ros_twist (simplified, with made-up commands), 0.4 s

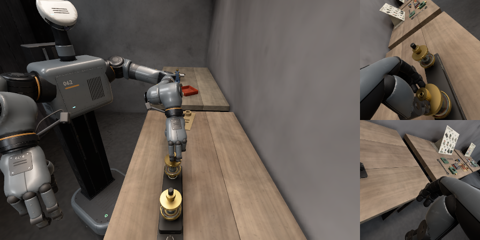R 530 -346 200, 0 0 -100, 90 -43 0, 62, tips 17 7 124, 27 86 125, 6 86 125, -13 40 67. L 635 -12 144, 1 1 -100, -72 70 0, 26, tips 17 -26 123, 25 -68 124, 6 -69 124, -13 -40 59. Base. Camera 889 -379 564, -45 72 -52, 84 54 2

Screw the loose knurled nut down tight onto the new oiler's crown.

right_twist: {linear: {x: 0.000, y: 0.000, z: 0.000}, angular: {x: 0.00, y: 0.00, z: 0.00}}
right_gripper: {position: 0.063}
right_thumb: {thumb_x: 0.000, thumb_y: 0.000, thumb_z: 0.000}
right_index: {index_x: 0.000, index_y: 0.000, index_z: 0.000}
right_middle: {middle_x: 0.000, middle_y: 0.000, middle_z: 0.000}
right_ring: {ring_x: 0.000, ring_y: 0.000, ring_z: 0.000}
left_twist: {linear: {x: -0.002, y: -0.002, z: 0.002}, angular: {x: -0.02, y: 0.01, z: 1.92}}
left_gripper: {position: 0.025}
left_thumb: {thumb_x: 0.000, thumb_y: 0.000, thumb_z: 0.000}
left_index: {index_x: 0.000, index_y: 0.000, index_z: 0.000}
left_middle: {middle_x: 0.000, middle_y: 0.000, middle_z: 0.000}
left_ring: {ring_x: 0.000, ring_y: 0.000, ring_z: 0.000}
cmd_vel: {linear: {x: 0.000, y: 0.000}, angular: {z: 0.000}}
